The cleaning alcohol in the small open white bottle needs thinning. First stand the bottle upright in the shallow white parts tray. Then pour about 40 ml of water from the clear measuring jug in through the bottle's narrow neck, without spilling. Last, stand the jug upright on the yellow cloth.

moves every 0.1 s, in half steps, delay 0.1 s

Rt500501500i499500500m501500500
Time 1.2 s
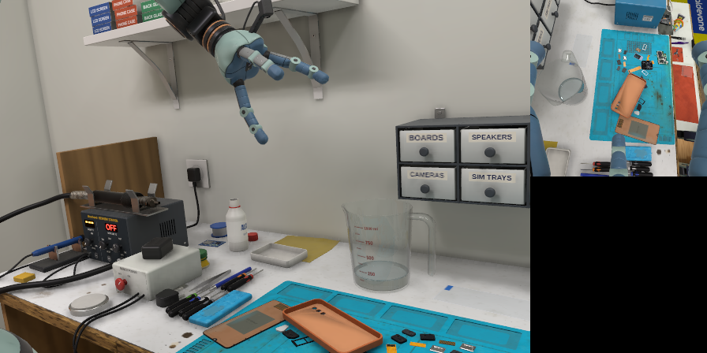C510 R510506444562564454424532443142t500418647i571541647m429541647e430427406

R496504499502502501500t500512500i490494500m510494500
R492508497504506501500
R484516497506514500500t500510499i491495499m509495499
R475526493510522501500t500507499i491495499m509495499
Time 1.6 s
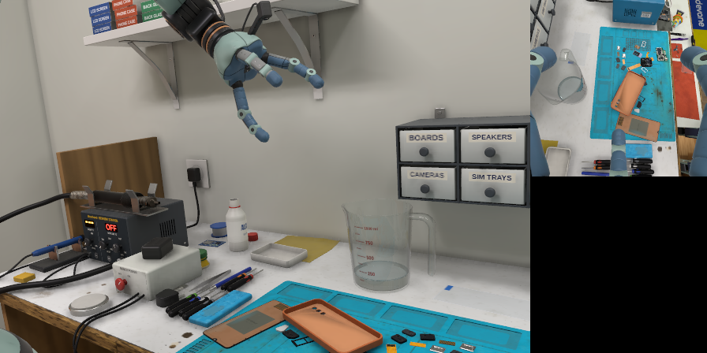C510 R508508443559565452421533448123t500430647i560535647m440535647e430427407

R464536494516530503500t500506500i490495500m510495500
R453546494520538505500t500505500i490494500m510494500
R446554496523546506500t500506500i489494500m511494500
R441558500527550507500t500507500i496497500m504497500
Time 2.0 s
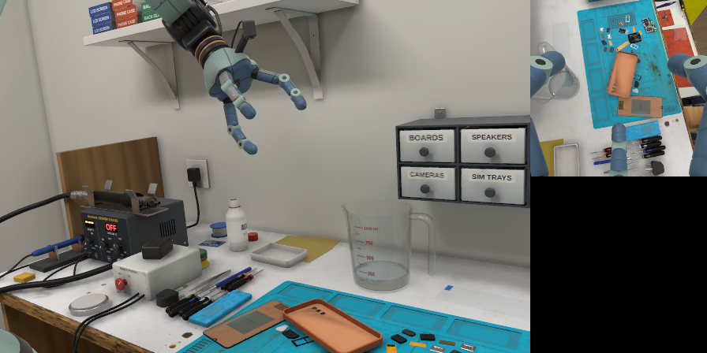C510 R497518442543574448410537478100t500438646i548528647m452528647e432428409

R438560508529552508500t500508500i496497500m504497500
R438560514527554507500t500509500i497498500m503498500
R439558523527554507500t500498500i498499500m502499500
R442556533529554508500t500507500i485492498m515492498
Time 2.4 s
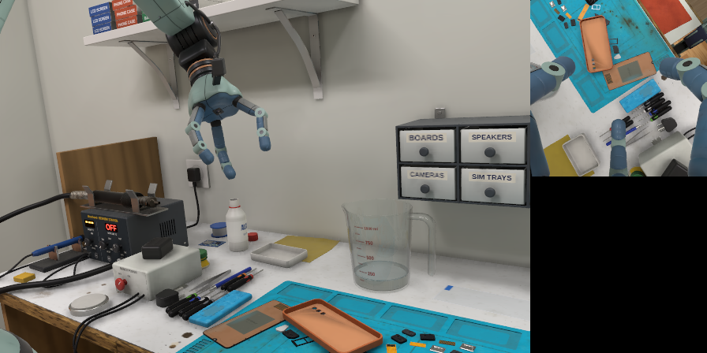C510 R483532445519586453408533522088t500446647i544525647m456525647e433430412

R444554538530554506500t500502500i499500500m501500500
R449552544530554506500t500504500
R452548553529554508500t500501500i506503501m494503501
R459544558529552508500
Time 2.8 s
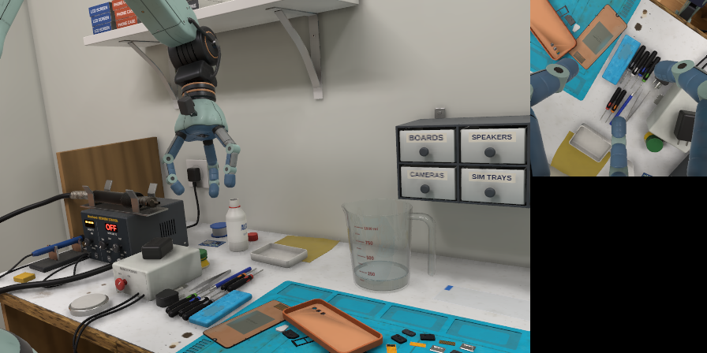C510 R470544455499595469425520563083t500449647i542525647m458525647e435432414

R465542564532554507500
R471538566532554507500
R477534571532554507500
R485530573530554506500
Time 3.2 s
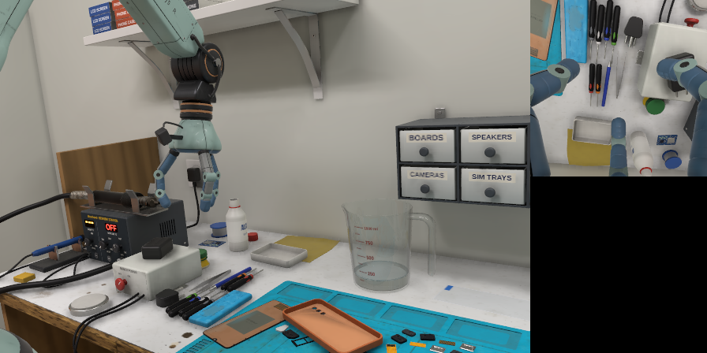C510 R463552470486599493457500590083t500450647i543525647m457525647e437434417

R493526574530554506500
R500522574530552506500
R507518572532554505500
R513514572532554505500
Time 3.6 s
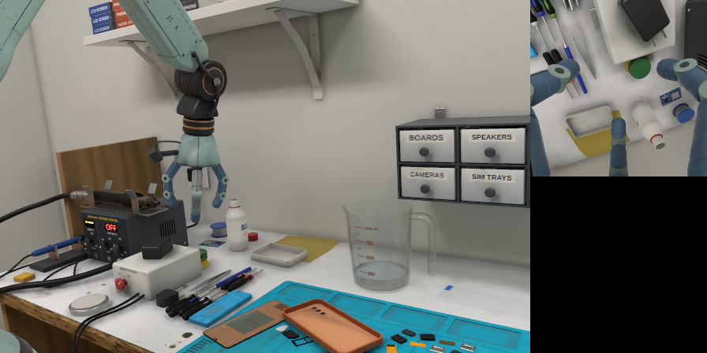C510 R463557487485597521497479598083t500450647i543525647m457525647e439437420

R520510569530552506500
R527506567530552506500
R533504562530552504500
R534502554528548504500
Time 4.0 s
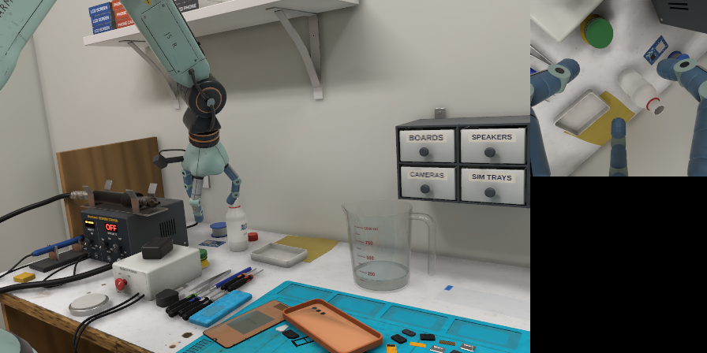C510 R468559502494589545535460584083t500450647i543525647m457525647e441440423

R532498543523540502500
R528498535518532502500
R521498524515522501500
R516498516509516499500
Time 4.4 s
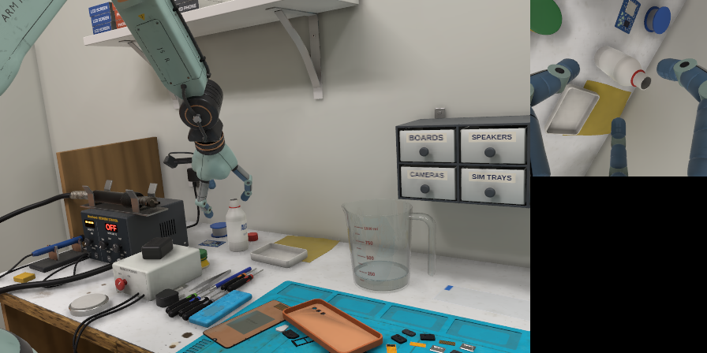C510 R474559509505582557555451567083t500450647i543525647m457525647e442442425

R509498510504508499500
hold
R502498501
hold
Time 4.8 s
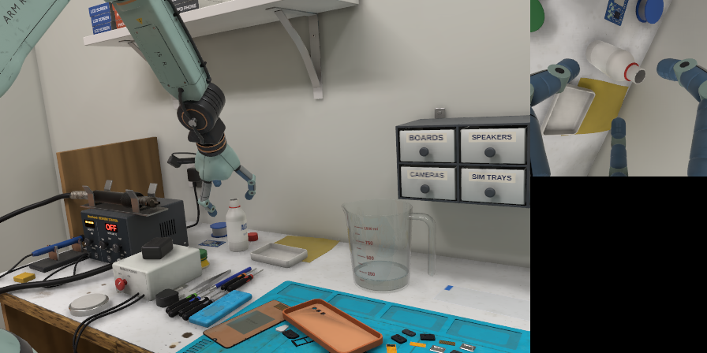C510 R476559511507581558558449564083t500450647i543525647m457525647e442442425

Rt500501500i499500500m501500500
R501506504
R501516509
R502532520
R505550529502502501500
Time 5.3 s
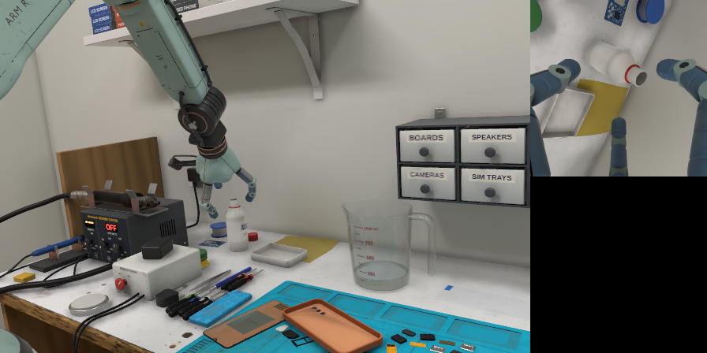C510 R476563513507581558558449564082t500451647i542525647m458525647e443445428

R505560535
R506560536t500501500i499499500m501499500
R506554532t500505500i496497500m504497500
R503546527
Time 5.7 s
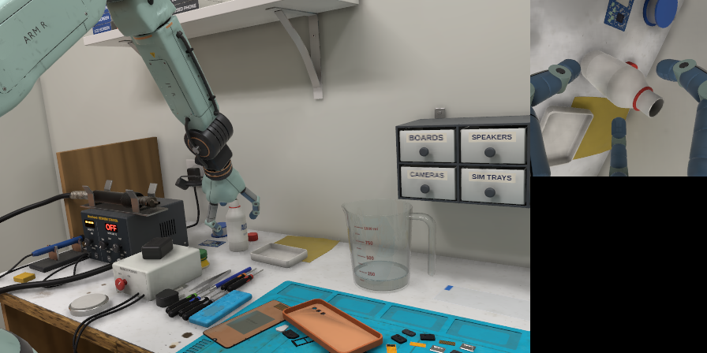C510 R477576520507581558558450564079t500452647i541524647m459524647e446456437

R502532520501500498500t500502500
R502520513t500507499i491495498m509495498
R502512507t500504499i496498499m504498499
Rt500501500i501501500m499501500
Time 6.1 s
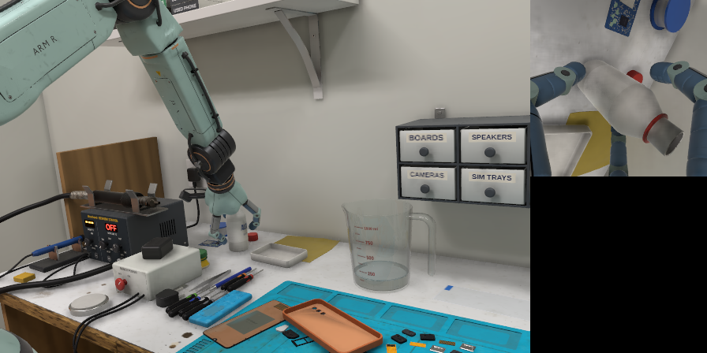C510 R477581523507581558558449564064t500459646i534520646m466520646e447461440

Rt500497501
Rt500500501i500500501m500500501
Rt500512500i490494500m510494500
hold
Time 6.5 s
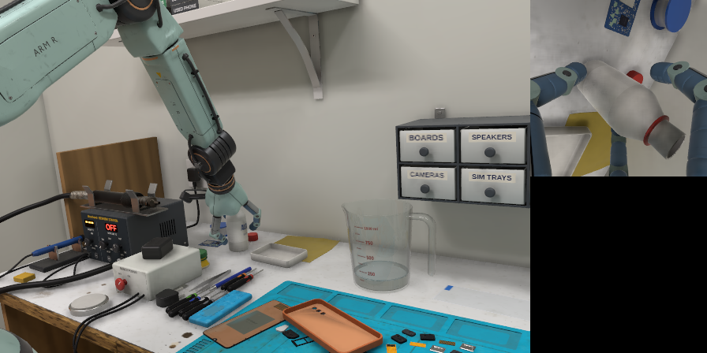C510 R477581523507581558558449564064t500460647i535520647m465520647e447461440

Rt500513500i489494500m511494500
Rt500506500i490494500m499500500
Rt500505498i496498498m506495497
Rt500509496i491495495m514490494
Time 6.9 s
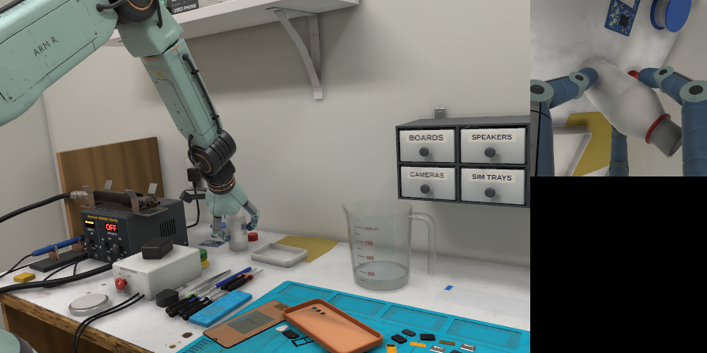C510 R477581523507581558558449564048t500469647i525514647m469518647e447461440

Rt500512495i488493494m520487492
Ri488495495m519489493
Rm518489493
hold
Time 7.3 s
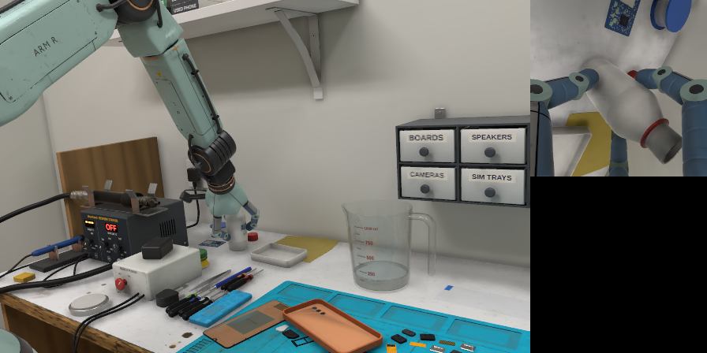C510 R477581523507581558558449564045t500470646i525513645m471517646e447461440

Ri488497496m517488493
hold
hold
R500494500
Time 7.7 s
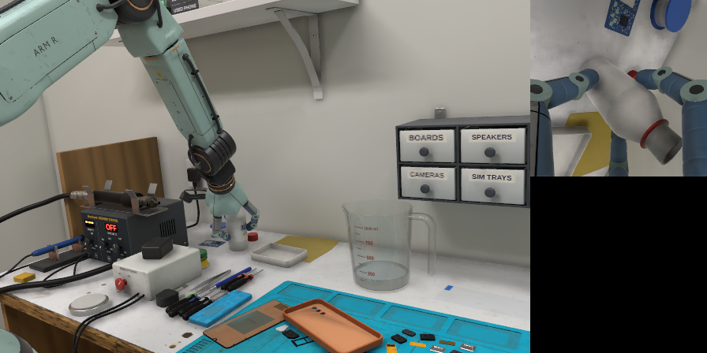C510 R477581523507581558558449564045t500470646i524513645m471517646e447461440

R500488500i488497496m516489494
R504480495
R510470489
R521466478
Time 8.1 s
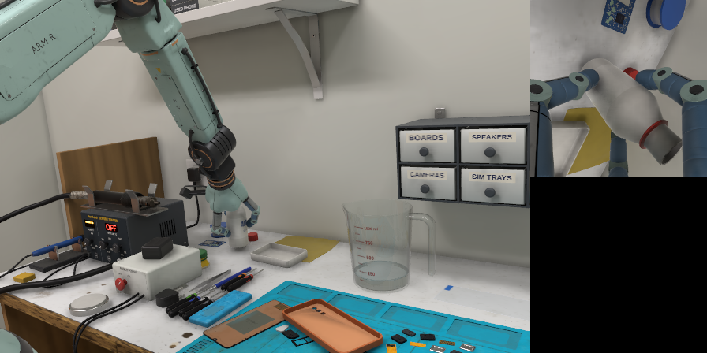C510 R478577522507581558558449563045t500470646i524514645m470517646e447458438

R533468465
R548476453499502502500i488498496m517488493
R556486443497504501500
R559496440496508501500
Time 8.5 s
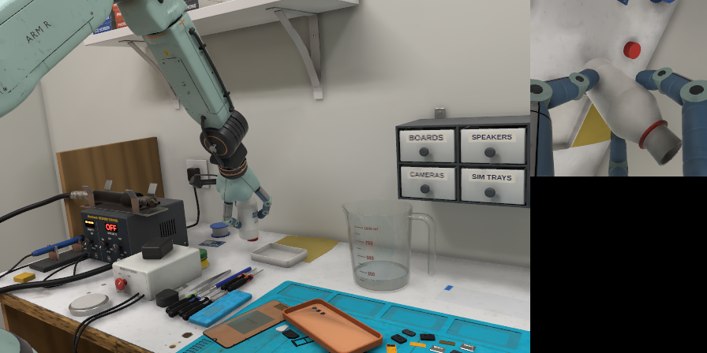C510 R488572512508581558559450563045t500470646i524514645m470516646e451453431

R560500443496514501500
R555504445496518501500
R549508451494518500500
R535508466494516500500
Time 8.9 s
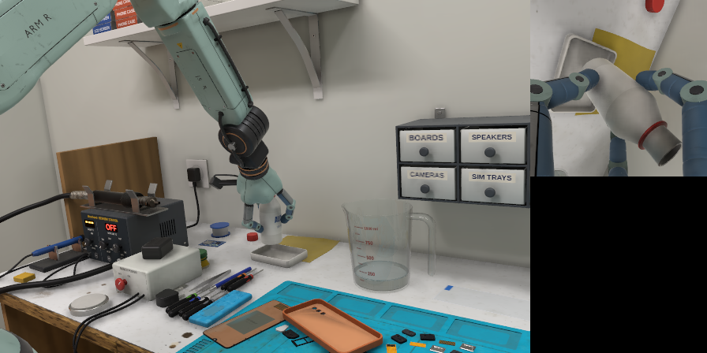C510 R501572500514583554567452557045t500470646i524514645m470516646e455452426

R522506478496510501500
R513502488497506501500i490498497m518490493
hold
hold
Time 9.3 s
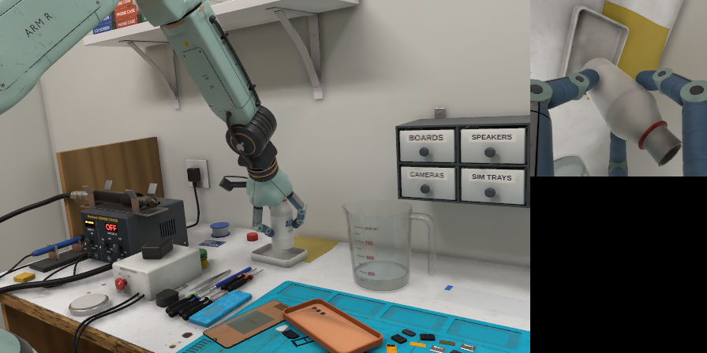C510 R504573497516584551570454554045t500470646i524514645m470517646e456452426

hold
R500510500498500499500
R500520500494500498500
R500526500494500498500
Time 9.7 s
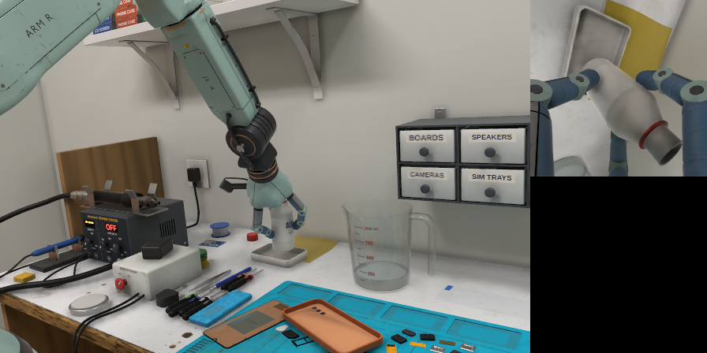C510 R504576497517585550570454555045t500470646i524514645m470517646e456453427

R500528500496500499500
R500522500
R500512500t499508497i493499498m513491495
Rt500503499i497500499m505497499
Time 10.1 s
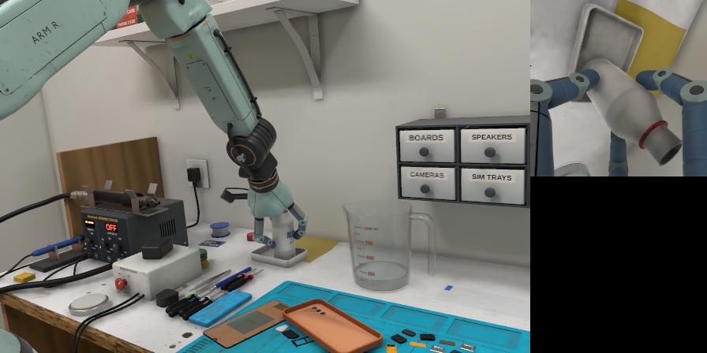C510 R504580497517586548569455556045t500470646i524514645m470517646e458456429

Rt500499500i501500500m499500500
Rt500496500i502501500m497501500
Rt500495500i504502500m496502500
Rt500486500i514508501m489506500
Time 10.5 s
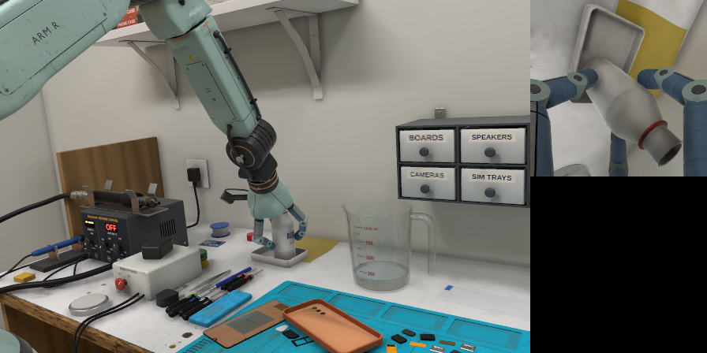C510 R504580497517586548569455556051t500466646i527515645m467518646e458456429

Rt500488501i512507501m493505500
Rm496503500
Rt500498500
hold
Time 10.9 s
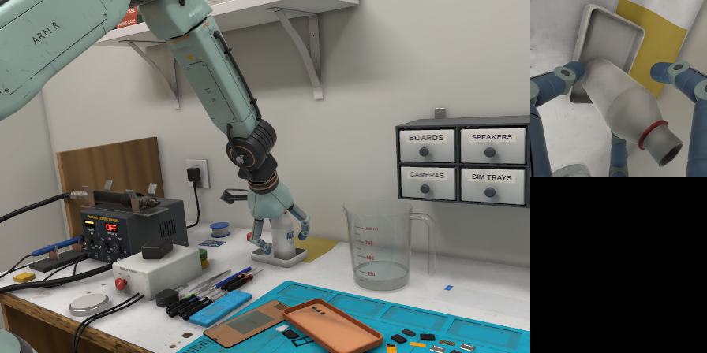C510 R504580497517586548569455556073t500455647i538522646m461523647e458456429

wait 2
R499494497t500496500i504503500m497502500
R498484495
R497470490
R495458485
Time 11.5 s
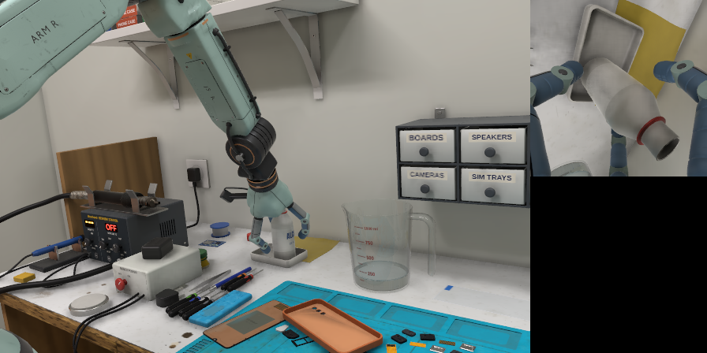C510 R503578496517586548569455556080t500452646i541524646m459524647e456453427

R493446478498500499500
R492438474
R499434468500496500500
R509434461499492502500t500506500i495497500m505497500
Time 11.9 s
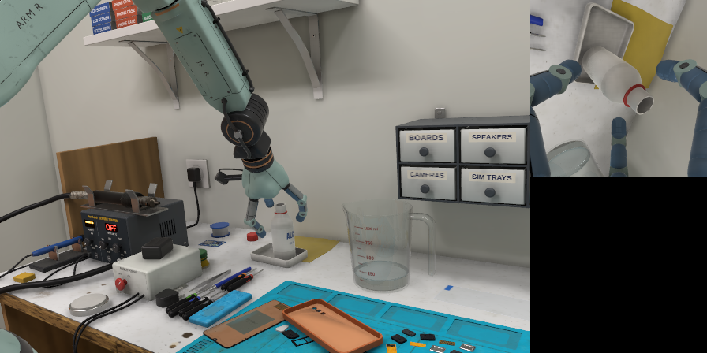C510 R502565492518586548569454556081t500452646i542525646m458524647e451443419

R524442449499486502500t500512500i490494500m510494500
R538452439499482502500t500512500i490494500m510494500
R551464433499476502500t500512500i490494500m510494500
R560476430498472499500t500512500i490494500m510494500
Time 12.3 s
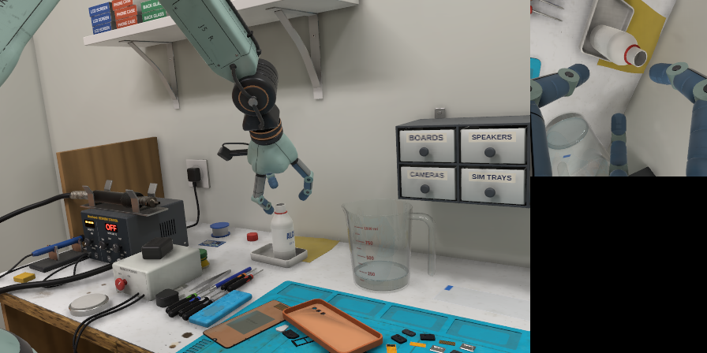C510 R508553480511586550562455564060t500463646i533519646m467519647e452438410

R564484427500472500500t500507500i493496500m507496500
R564490427499472502500t500504499i495497499m506497498
R564494427499472502500t500502500i497498500m504498500
R561494428499472502500t500504499i496498499m504497499
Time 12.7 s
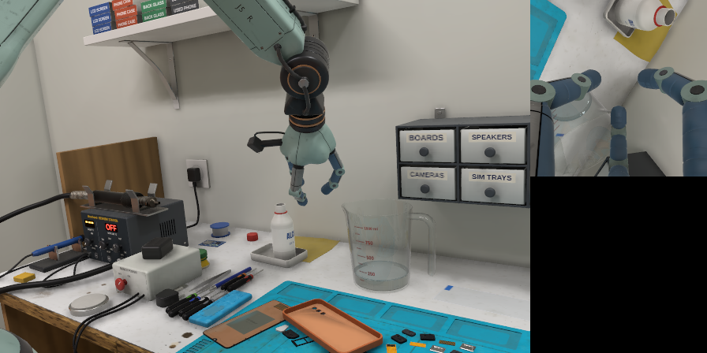C510 R522550463499586550547456576040t500472646i525515646m476514646e462441403

R555494434497474501500t500508498i491495497m509494497
R548496443498478499500t500501500i499499500m501499500
R535498461500486500500t500504499i494496498m506497498
R521498478500492500500t500496502i503502502m496503502
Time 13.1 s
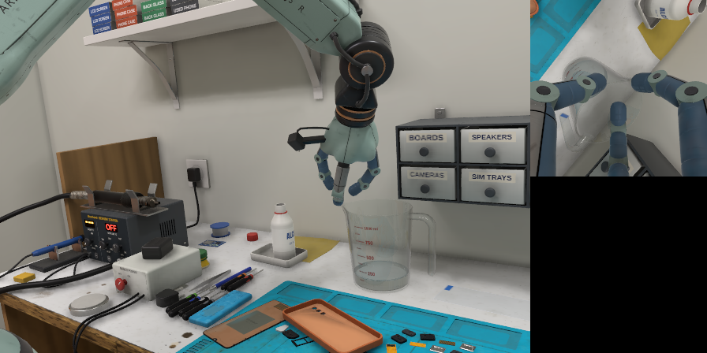C510 R533548450490587549533457584029t500477645i520512645m481511645e470446398

R510500489500496500500
hold
Ri502501501m498501501
hold
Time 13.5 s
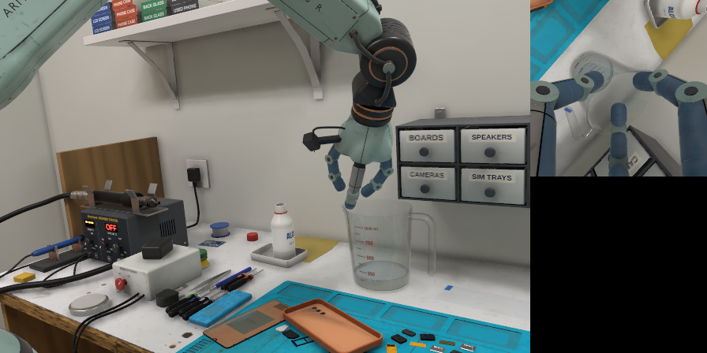C510 R535548447488586549531457585035t500474647i522513646m478513646e471447398

hold
hold
R497512508
R495528513
R495544521500502500500
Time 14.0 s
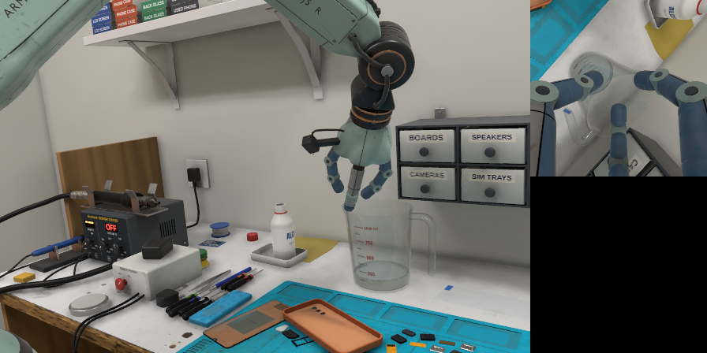C510 R534551449488587549531457585036t500474647i522513647m477513647e472449399

R493550525500504500500
R494548523
R495540521
R497528516
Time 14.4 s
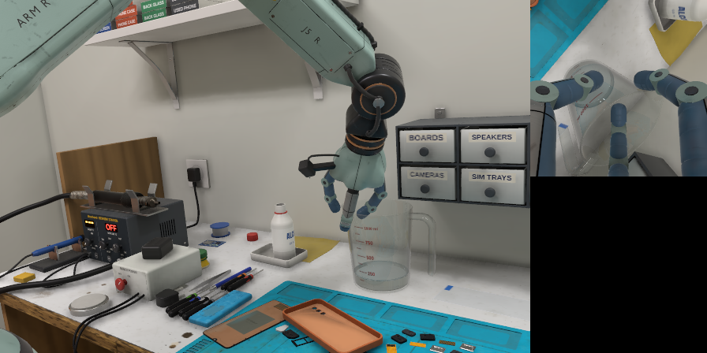C510 R533562454489587549532457584036t500474647i522513647m477513647e475453402

R497518509
R499508504
R499504502
hold
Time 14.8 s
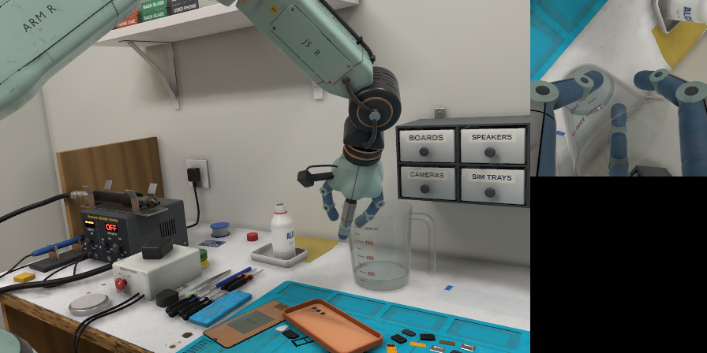C510 R533564455489587549532457584036t500474647i522513647m477513647e475455403

R500500500t500506500i496497500m504497500
hold
Rt500506500i496497500m505497500
Rt500506500i495498500m505498500
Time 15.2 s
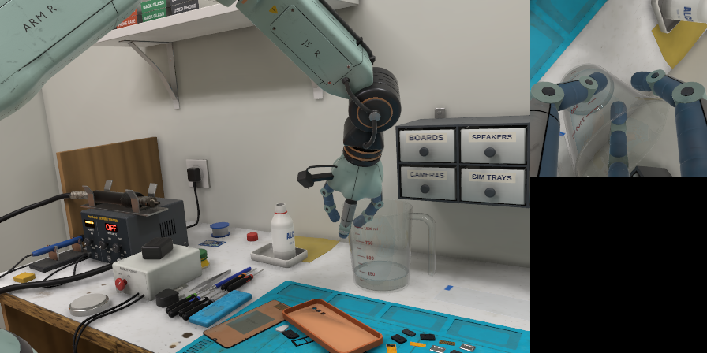C510 R533564455489587549532457584026t500480647i519511647m481511647e475455403

Rt500506500i495498500m505498500
Rt500506500i495498500m505497500
Rt500506500i495497500m505497500
Rt500506500i495497500m505497500
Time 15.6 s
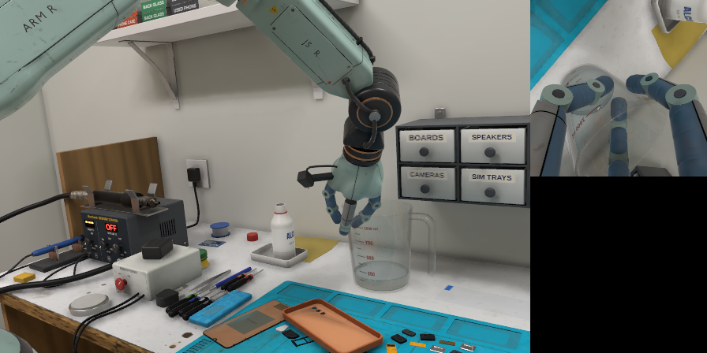C510 R533564455489587549532457584013t500487647i513508647m486508647e475455403

Rt500506500i495497500m501499500
Rt500506500i495497500m500500499
Rt500505500i495497500
Ri495497499
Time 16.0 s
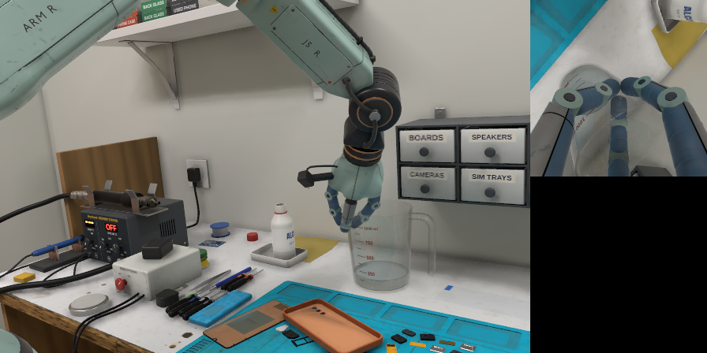C510 R533564455489587549532457584005t500494647i508505647m486508647e475455403

Rt500503498i497498498m504497498
Rt500504497i496497496m506496497
Rt500505498i495496497m507496498
Rt500506497i493495496m507496497
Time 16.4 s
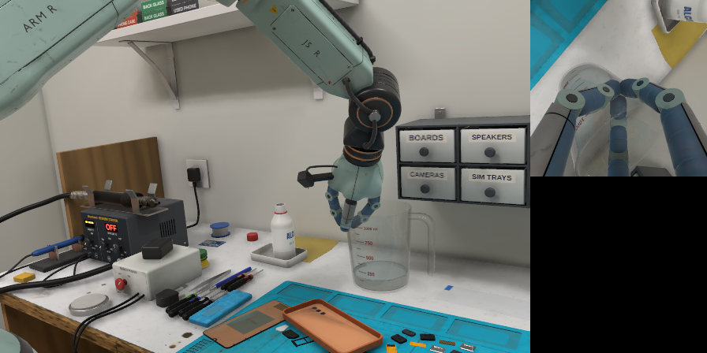C510 R533564455489587549532457584002t500495647i507505647m488506646e475455403

Rt500509495i489493493m511494494
Rt500510494i488492492m512493493
R497498503t500509495
R492496506500502500500
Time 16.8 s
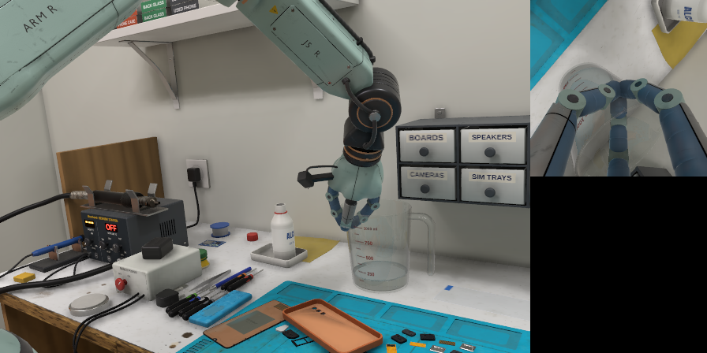C510 R532564456489587549532457584000t500496646i505504646m489506646e475455403

R488496511500504500500
R481498517500506500500
R476498521500510500500
R470498525500512500500
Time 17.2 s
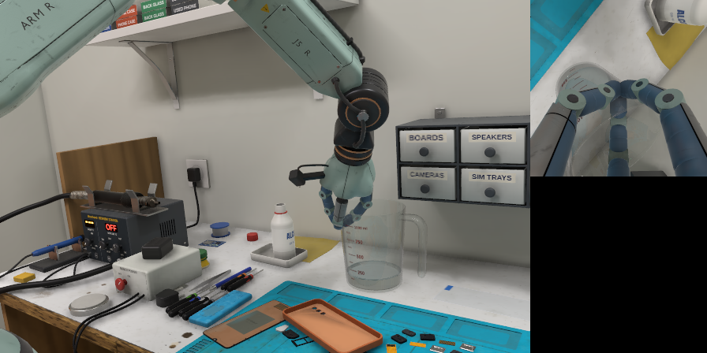C510 R529564459491587549536457582000t500496646i506505646m489506646e472452405

R469498527500512500500
R469498529500512500500
R469500529500512500500
R469498529500514500500
